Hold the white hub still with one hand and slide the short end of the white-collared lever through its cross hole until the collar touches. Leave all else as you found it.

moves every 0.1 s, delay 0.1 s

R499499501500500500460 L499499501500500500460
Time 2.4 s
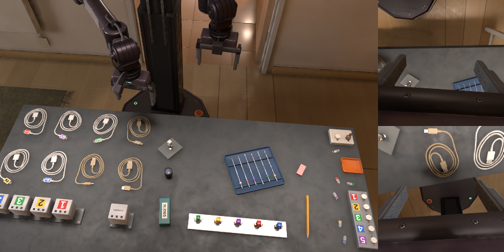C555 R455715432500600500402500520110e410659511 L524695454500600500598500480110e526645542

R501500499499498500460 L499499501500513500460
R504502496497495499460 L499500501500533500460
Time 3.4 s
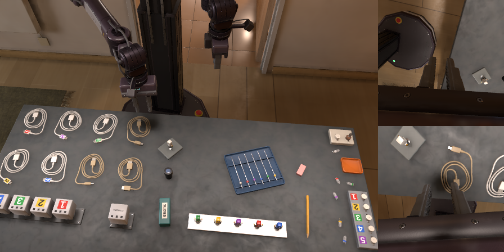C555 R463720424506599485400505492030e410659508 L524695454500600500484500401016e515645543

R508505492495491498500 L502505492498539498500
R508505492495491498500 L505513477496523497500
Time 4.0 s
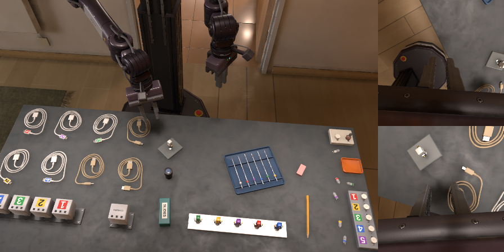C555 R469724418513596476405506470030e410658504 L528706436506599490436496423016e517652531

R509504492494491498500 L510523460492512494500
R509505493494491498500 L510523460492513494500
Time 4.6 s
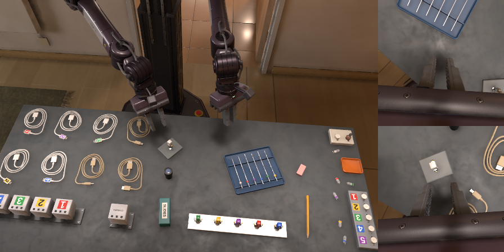C555 R476727412523592469413505450030e410657500 L535722408512595472416495446016e524658513

R509504492494490498500 L510523459492512495500
R509504493495490499500 L509523460492513495500e522499467
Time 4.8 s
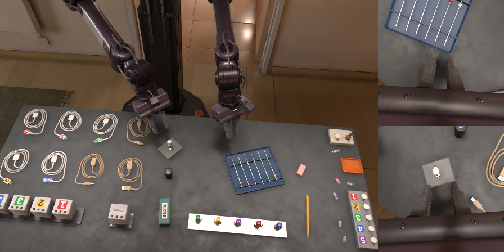C555 R478728410527590466417503444030e409657498 L537728398513593466411496454016e528659506

R508503493495492499500 L508523460493513495500e524497465
R507503494495493498500 L509522461493512495500e517496463
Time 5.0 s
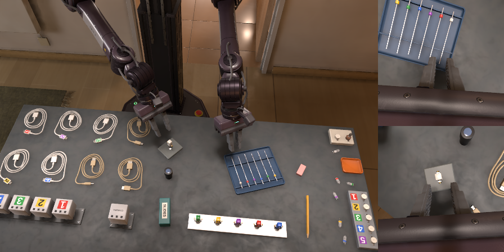C555 R480729408529589465421502438030e410656496 L539733389513591460407497464016e533658498

R506503495496494498500 L507519466493511496500e512495467
R505502496497494499500 L505515473494509496500e509494471
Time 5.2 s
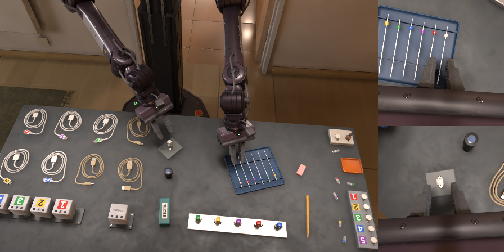C555 R482730407532587464424501435030e410655494 L541738381512588455404499472016e536657491

R503501499 L503509484496505498500
R500499501499499500500 L501502495498502499500
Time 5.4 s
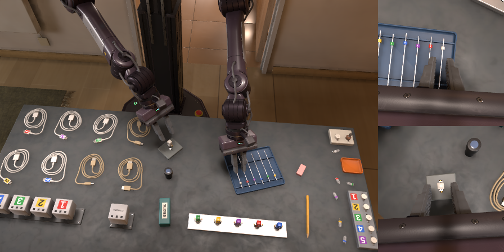C555 R482731406534587464426500432030e410655494 L542740377512587452403500476016e537656488

hold
L499498502500500500500
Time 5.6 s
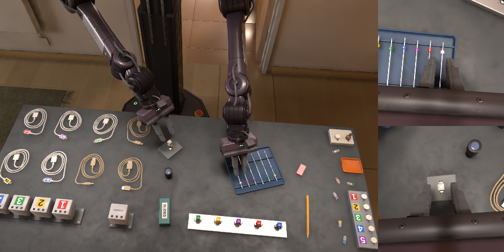C555 R482731406534587463427500432030e410655494 L542740376512586451403500477016e537656486

hold
hold
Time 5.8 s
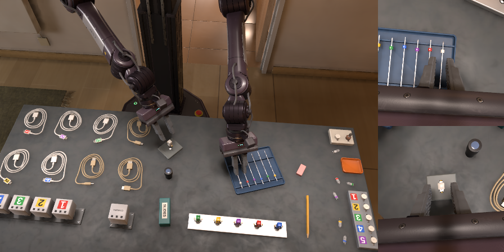C555 R482731406534587463426500432030e410655494 L542740377512587451403500477016e537656486

hold
hold
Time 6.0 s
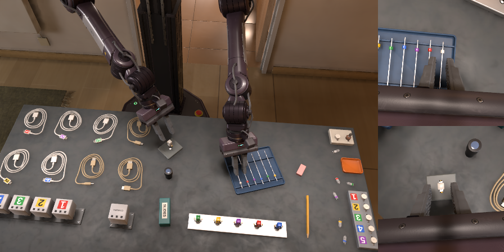C555 R482731406534587463426500432030e410655494 L542740376512587451403500477016e537656486

L499498502
hold
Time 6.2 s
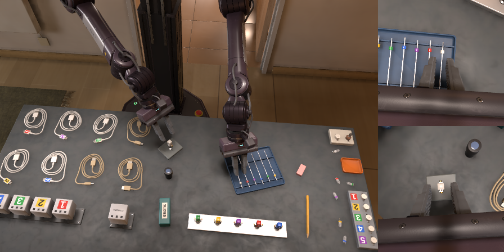C555 R482731406534587463426500432030e410655494 L542740376512587451403500477016e537656486

hold
R499499501
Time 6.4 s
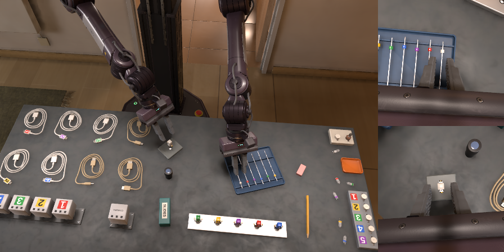C555 R482731406534587463426500432030e410655494 L542740377512587451403500477016e537656487

L499499501
R499501501 L499500501
R500508501 L498507501
R501514500500499499500 L497514500
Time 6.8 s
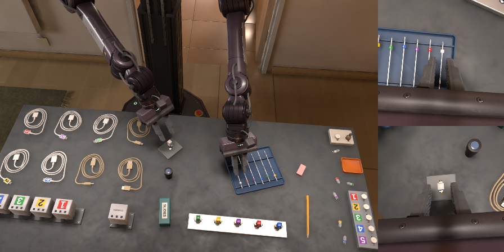C555 R482731406534587463426500432030e411655493 L542741377512587451403500477016e537656486

R501515500 L498515499
R500512500e504496491 L499512500
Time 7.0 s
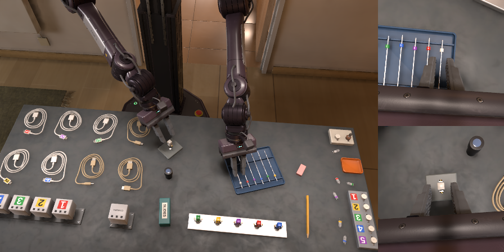C555 R483735406534587464427500432030e412654492 L541745376512587452403500477016e536656484

Re501497493
R499500501 L500500502
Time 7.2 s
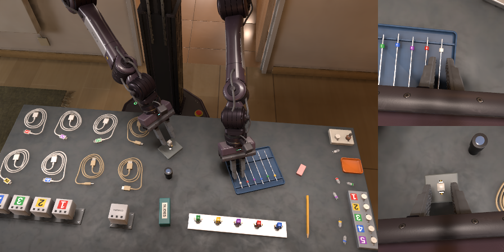C555 R483738405534587464427500432030e412653490 L541747376512587452403500477016e535656483

hold
R499499502500500500470 L500499501500500500484
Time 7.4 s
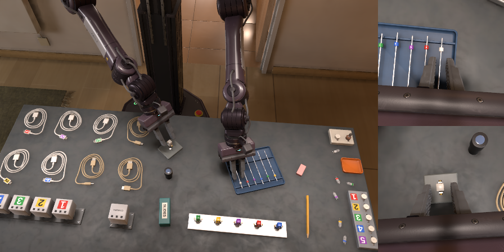C555 R483738405535587464427500432030e412653490 L541747376512587451403500477016e535656483

hold
hold
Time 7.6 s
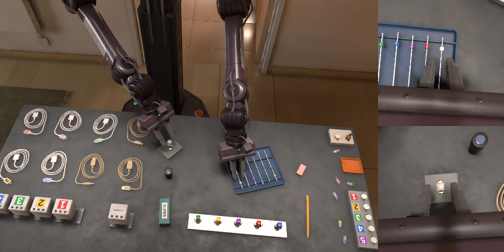C555 R483738406535587464427500432030e412653490 L541747376512587451403500477016e535656482

hold
hold
